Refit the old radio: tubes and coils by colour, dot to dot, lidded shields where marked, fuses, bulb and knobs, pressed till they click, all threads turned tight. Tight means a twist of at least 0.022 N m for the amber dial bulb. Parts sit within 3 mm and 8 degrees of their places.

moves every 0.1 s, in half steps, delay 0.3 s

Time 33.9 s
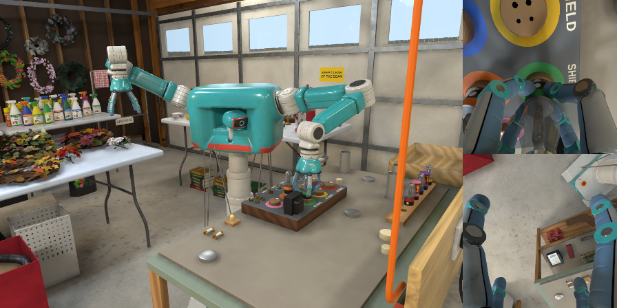C516 R386550587500600501592500462126t500427623i572500623m500572623r428500623e366509656 L557618524497600498599503489023t500515621i516500621m500479621r480500622e613539566

hold
L502492501t500477484i466500474m500535476r535500475
Lt500493496i488500495m500512495r512500495
L502494501t500501500i501500500m500499500r499500500
Lt500502500i502500500m500498500r499500500
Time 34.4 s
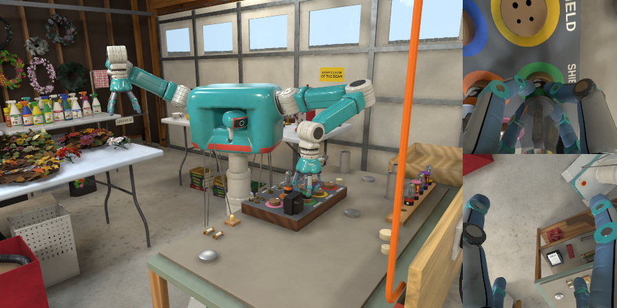C516 R386550587500600501592500462126t500427623i572500623m500572623r428500623e366509656 L557618524497600499599503489023t500515621i516500621m500479621r480500622e614539566

Lt500503500i502500500m500498500r498500500
L502492501t500504500i504500500m500497500r497500500
L500474500t500514501i515500500m500487500r488500500
L499450502t500513501m500486500r489500500
L501416503t500510501m500492500r492500500
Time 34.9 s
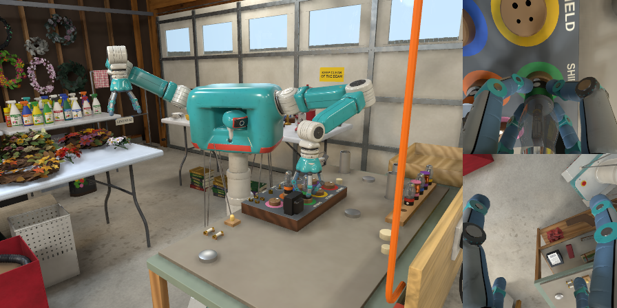C516 R386550587500600501592500462126t500427623i572500623m500572623r428500623e366509656 L557617524497600498599503489031t500519621i520500622m500475622r477500623e614539566

L505390503500502500500t500505501m500499500
L519380503500518500500i502500501
L541386502498538499500
L569428503499566497500
L592476504498588496500
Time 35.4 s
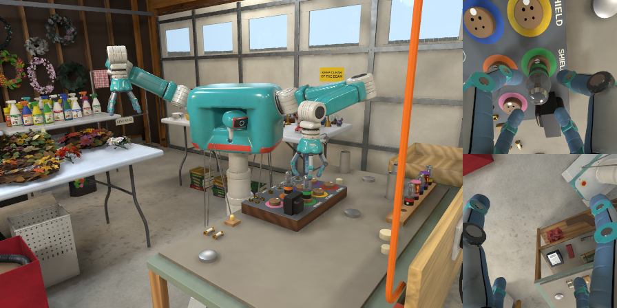C516 R386550587500600501592500462126t500427623i572500623m500572623r428500623e366509656 L558598524497600498599503487056t500534623i534500622m500464623r466500623e615534569

L605508503498598496500
L606518501498600496500
L605522503498602496500
L605522503498602496500
L605522503498602496500
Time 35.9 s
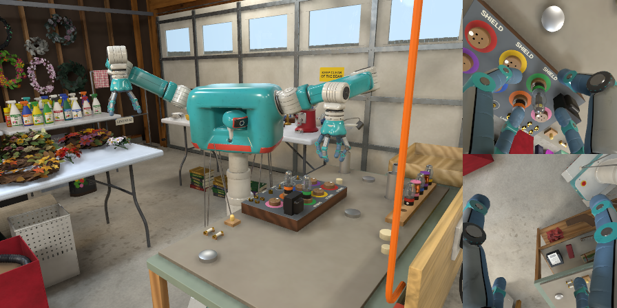C516 R386550587500600501592500462126t500427623i572500623m500572623r428500623e366509656 L580587525498600499567501426056t500534623i534500623m500465623r466500623e623528582

L605522503499600497500
L605522503499602497500
L603522502498602496500
L602522503498600496500
L600520502499598497500
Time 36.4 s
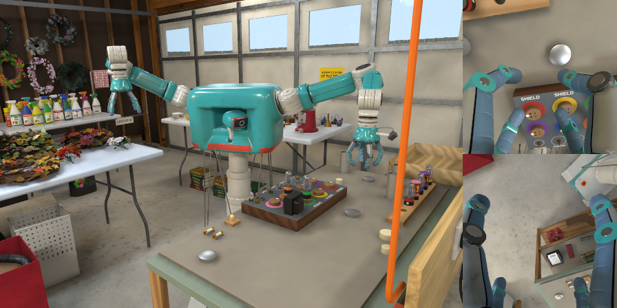C516 R386550587500600501592500462126t500427623i572500623m500572623r428500623e366509656 L608594525498600500481499402056t500534623i534500623m500465623r466500623e628526593

L599522504499598497500
L598526503499598497500
L591528503499590497500
L565530501499566497500
L538526500501540498500
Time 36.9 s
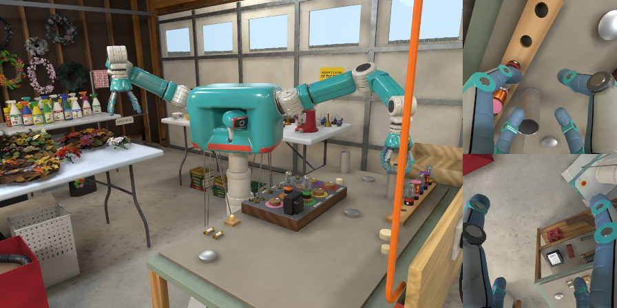C516 R386550587500600501592500462126t500427623i572500623m500572623r428500623e366509656 L635601526499600500411499454056t500534623i534500623m500465623r466500623e629526595

L516514501500518500500
hold
hold
hold
L500510500500502500500t500495500i494500500m500504501r505500500
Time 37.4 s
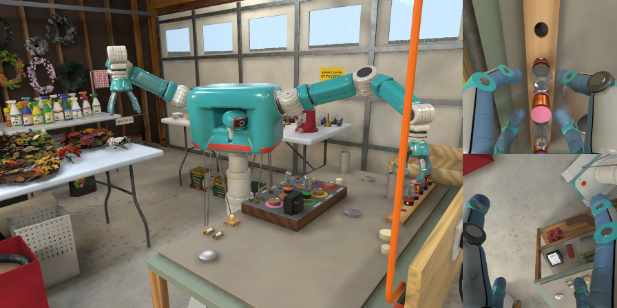C516 R386550587500600501592500462126t500427623i572500623m500572623r428500623e366509656 L647607526500600500400500495056t500534623i534500623m500465623r466500623e629529591

L500524500
L501544503500504500500t500495500i494500500m500505500
L501560503500506500500t500495500i494500500m500506500r505500500
L499568502500508500500t500495500i494500500m500506500
L500566500500508500500t500495500i494500500m500505500r504500500
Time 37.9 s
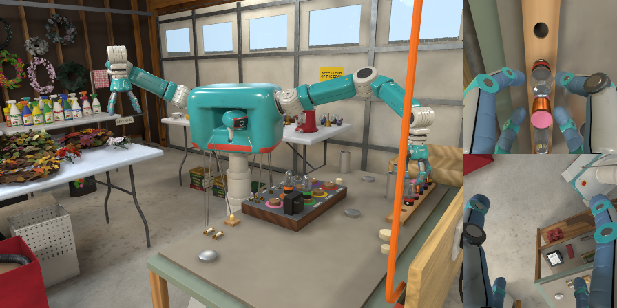C516 R386550587500600501592500462126t500427623i572500623m500572623r428500623e366509656 L647611526500600500400500497049t500530623i530500623m500468623r469500623e629530591

L500550500500506500500t500495500i494500500m500506500r504500500
L499532502t500495500i494500500m500506500r504500500
L499514502t500495500i494500500m500506500r504500500
Lt500495500i494500500m500506500r505500500
L502498501t500500499m500501500r505500500
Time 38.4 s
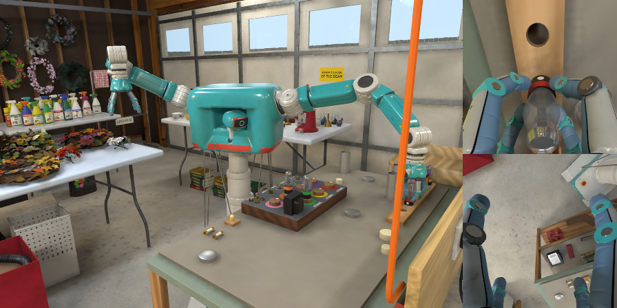C516 R386550587500600501592500462126t500427623i572500623m500572623r428500623e366509656 L647627526499600500400499503033t500522623i522500624m500476623r475500623e628536586

Lt500486493i479500489m500521489r520500491
L501496503t500473482i463500470m500538472r536500474
L499478502t500465472i456500452m500545455r545500456
L499456502i457500455m500544457r544500458
L495438504498492499500t500467474i458500457
L485430509500478500500
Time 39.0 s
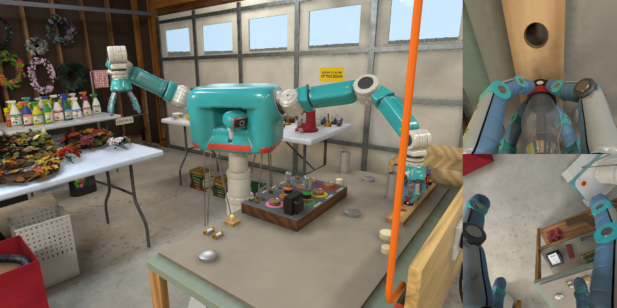C516 R386550587500600501592500462126t500427623i572500623m500572623r428500623e366509656 L647628526500600500400500503024t500518622i516500623m500481623r479500623e628537585

L463436517500448500500
L442450527500418500500
L435470532499404502500
L434486534501398503500
L432494533501398503500
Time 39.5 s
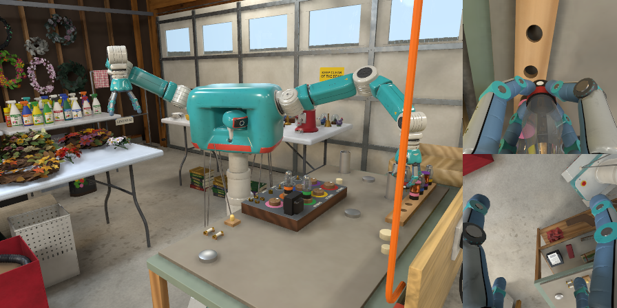C516 R386550587500600501592500462126t500427623i572500623m500572623r428500623e366509656 L642613529500600500403500476023t500517622i516500622m500481622r479500623e629529592

L432494533500400500500
L432496533500400500500e502488520
L432496533501398503500e503492518
L433496531501398503500
L432496533499398502500
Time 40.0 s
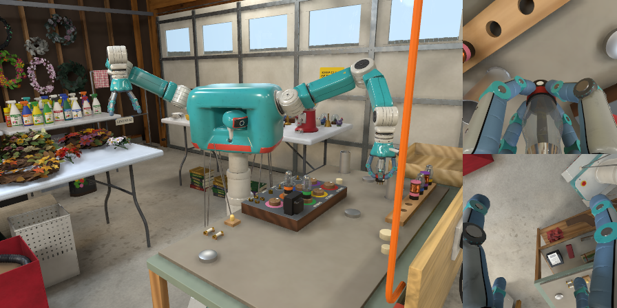C516 R386550587500600501592500462126t500427623i572500623m500572623r428500623e366509656 L623610537501600500460500408023t500517622i516500622m500481622r479500623e629522600

L432496533499398502500
L434494534501398503500
L434496534502400501500
L432498533502400501500
L433502531499400502500
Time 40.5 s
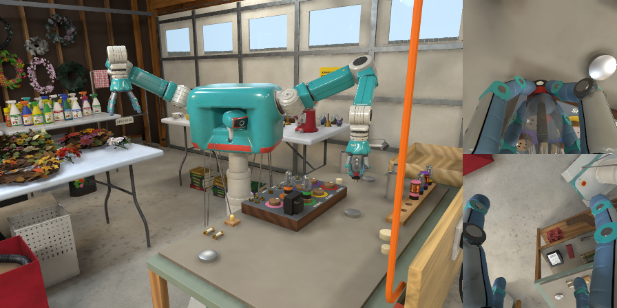C516 R386550587500600501592500462126t500427623i572500623m500572623r428500623e366509656 L605609546500600499550500413023t500517622i516500622m500481622r479500623e629519604

L439504530499406502500m499544458r544500457
L454512523501428503500
L471516515502454501500
L486512508500476500500
L496502502500492500500
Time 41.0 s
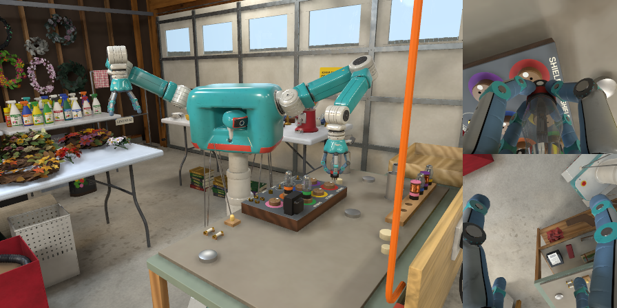C516 R386550587500600501592500462126t500427623i572500623m500572623r428500623e366509656 L588610554500600500598500483023t500517622i516500622m500481622r479500622e629519602

hold
hold
L500500504
L500500507500502500500
L500500507
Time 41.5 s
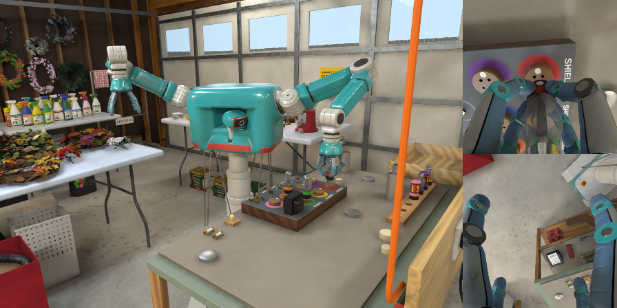C516 R386550587500600501592500462126t500427623i572500623m500572623r428500623e366509656 L585612555500600500600500498023t500517622i516500622m500481622r479500622e629521599

L501502503
L502506501t500468475i458500458m499544459
L502510501m499544459
L500510500m499544459
L500510500m499544458
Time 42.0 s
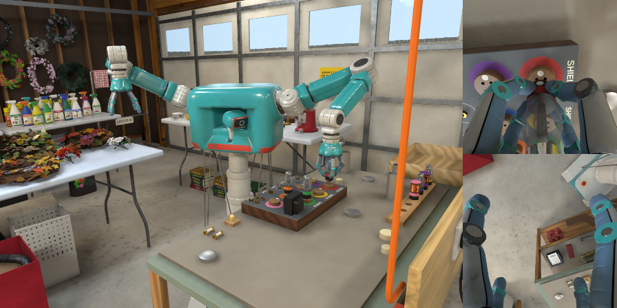C516 R386550587500600501592500462126t500427623i572500623m500572623r428500623e366509656 L585613556500600500600500497023t500517622i516500622m500481622r479500622e629521599

Lm499544458
Lm499544458r544500456
Lm499544458
Lm499544458
L502498501m499544458
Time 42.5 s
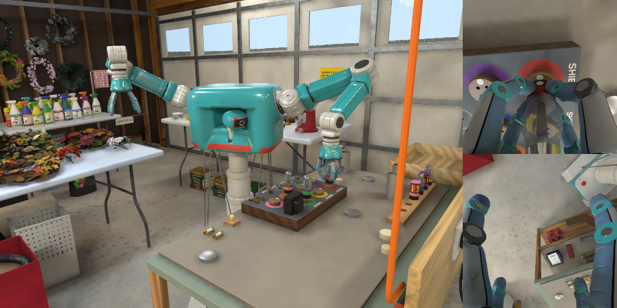C516 R386550587500600501592500462126t500427623i572500623m500572623r428500623e366509656 L585616556500600500600500497023t500517622i516500622m500481622r479500622e629522598

L502508501m499544458
L501516503m498544458
L499522502m498544458
L499526502m498544459r544500457
L500530500t500468474i458500456m500543458r543500460
L500532500
L500522500502500501500
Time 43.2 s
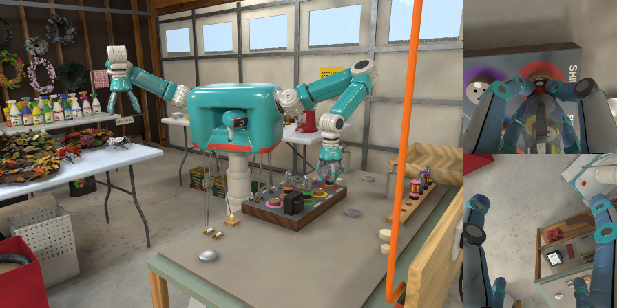C516 R386550588500600500592500462126t500427623i572500623m500572623r428500623e366509656 L585617556500600500600500497023t500517622i516500622m500481622r479500622e629523597

L500512500i458500458m500543460r544500461
L500502500
L500492500
L500492500
hold
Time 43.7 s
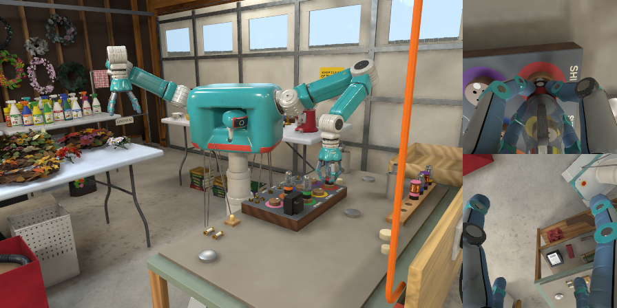C516 R386550588500600500592500462126t500427623i572500623m500572623r428500623e366509656 L585618556500600499600500497023t500517621i515500621m500481621r479500622e629523597

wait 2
Lt500474483i464500471m500537472r537500473
L500494500t500490496i485500493m500515494r515500494
L500496500t500501500i501500500m500500501r500500501
Lt500502500i501500500m500499500r498500500
Lt500503499i502500499m500498499r498500499
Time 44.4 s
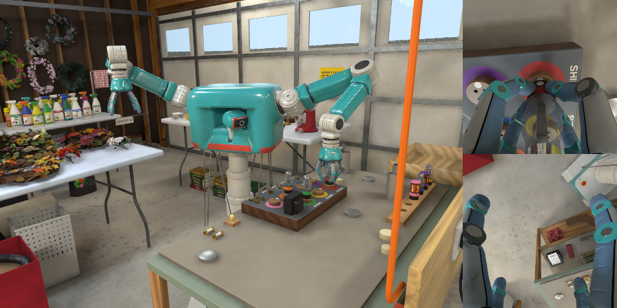C516 R386550587500600501592500462126t500427623i572500623m500572623r428500623e366509656 L585617556500600500600500497023t500518621i516500622m500481622r479500622e629523597

L502494501t500503499i502500499m500497499r497500499
L502478501t500513501i516500500m500487500r488500500
L501456503i518500500m500486500r490500501e502488523
L501426503i513500500m500490500e504480538
L501402503500498500500i505500500m500496500
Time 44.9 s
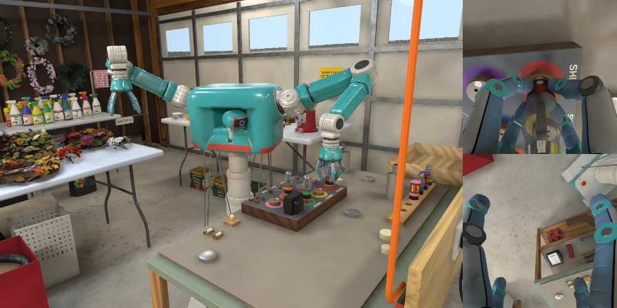C516 R386550587500600501592500462126t500427623i572500623m500572623r428500623e366509656 L585617556500600500600500497031t500522621i520500622m500478623r476500622e629522598

L511386502500494500500
L526388500500484500500t500501500
L564424496502462501500
L601468493502440501500
L620506491500428500500e494486539
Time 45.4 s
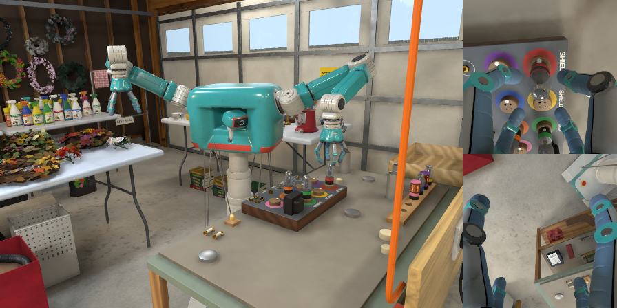C516 R386550587500600501592500462126t500427623i572500623m500572623r428500623e366509656 L586596556500600499600500499055t500534623i535500623m500465623r466500623e629516608

L622526490500426500500
L622534490500428500500
L622536490500428500500
L622534490498426499500
L621534489498426499500
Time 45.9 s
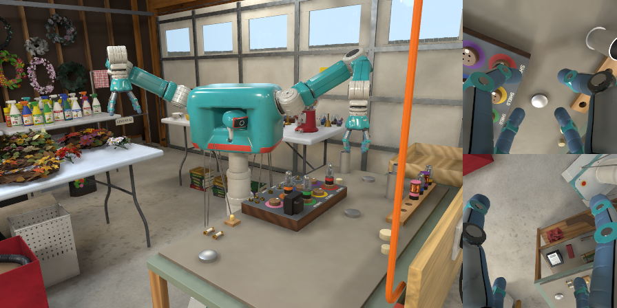C516 R386550588500600501592500462126t500427623i572500623m500572623r428500623e366509656 L611589554500600500587500549056t500534623i535500623m500465623r466500623e628511620

L622534490500426500500e510524466
L620534491500430500500e513534461
L612532491500432500500
L602528492498438499500
L577520494498454499500
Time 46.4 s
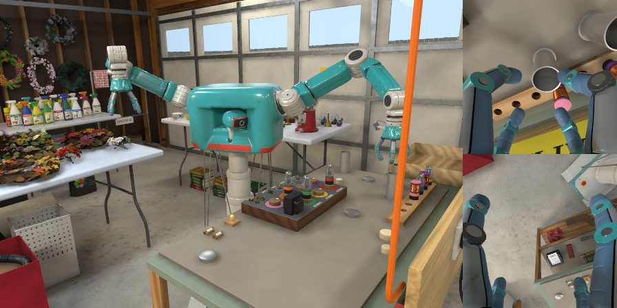C516 R386550587500600501592500462126t500427623i572500623m500572623r428500623e366509656 L644599551500600500535500594056t500535623i535500623m500465623r466500623e628513614

L552512497499470497500
L526504500501484498500
L509500501
hold
hold
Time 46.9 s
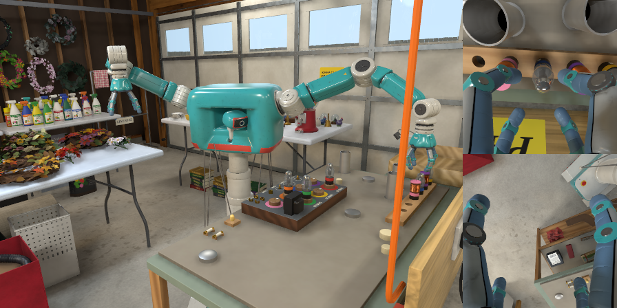C516 R386550587500600501592500462126t500427623i572500623m500572623r428500623e366509656 L667607549500600500487500599056t500535623i535500623m500465623r466500623e630522603

L497510501t500497500i496500500m500504500r504500500
L494524501t500496500r505500500
L494544501500502500500t500496500i496500500m500504500r505500500
L497558501t500496500i496500500m500504500r505500500
L497568501t500496500i496500500m500504500r505500500
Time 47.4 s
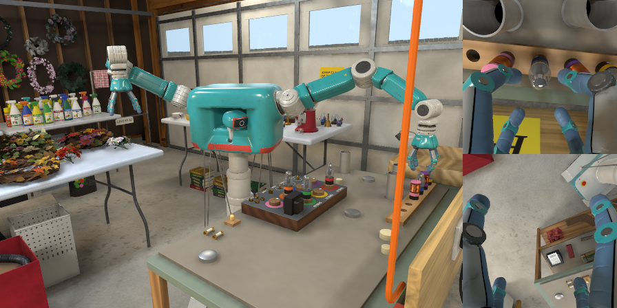C516 R386550587500600501592500462126t500427623i572500623m500572623r428500623e366509656 L668608549500600500485500599055t500534623i534500623m500466623r466500623e630523602

L500564500t500496500i496500500m500504500r505500500
L502550501t500496500i496500500m500504500r505500500
L502532501t500496500i496500500m500504500r505500500
L500516500t500496501i496500501m500504501r505500500
Lt500496501i496500501m500504501r505500500
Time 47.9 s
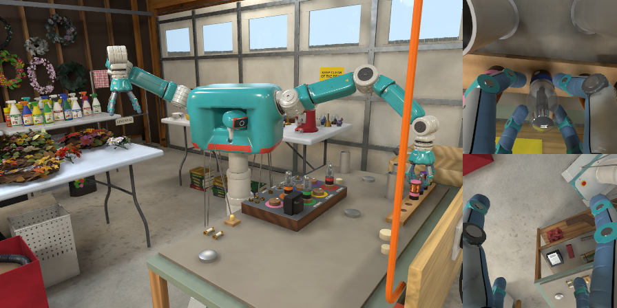C516 R386550587500600501592500462126t500427623i572500623m500572623r428500623e366509656 L667623549500600500486500599042t500527623i528500623m500472623r474500623e631529596

L499498502t500495500i495500500m500505500r506500500
Lt500499500i494500500m500506500r501500500
L500494500i494500499m500506499
L500478500t500497499i497500499m500502499r504500498
L500456500t500482491i478500488m500521488r525500486
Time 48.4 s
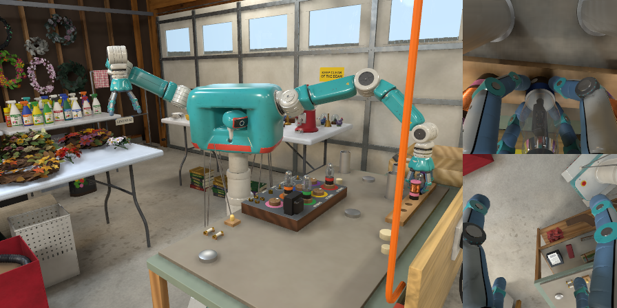C516 R386550587500600501592500462126t500427623i572500623m500572623r428500623e366509656 L667628549500600500486500599030t500522624i522500624m500478624r480500624e631531594

L499434502t500470481i463500472m500536473r540500470
L493418503500504500500t500468476i458500463m500541464r543500462
L476400504499514502500
L453388503499526502500t500468477i458500463m500541464r543500462e497450564
L424396504500540500500t500468476i458500462m500541463r543500461e495454568
